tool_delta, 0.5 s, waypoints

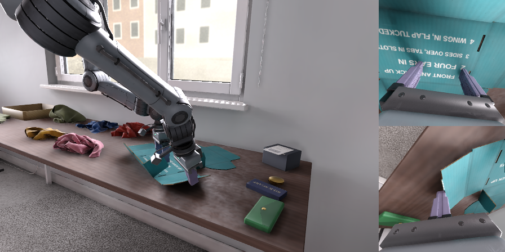R 24 333 664, 24 92 31, -50 -16 85, 0. L -109 371 964, 8 100 4, -43 0 90, 90. Base. Camera 387, 1 23 97, 100 -4 0

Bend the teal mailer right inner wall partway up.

R484543460481503510500 L504502508499500500501 B500500500
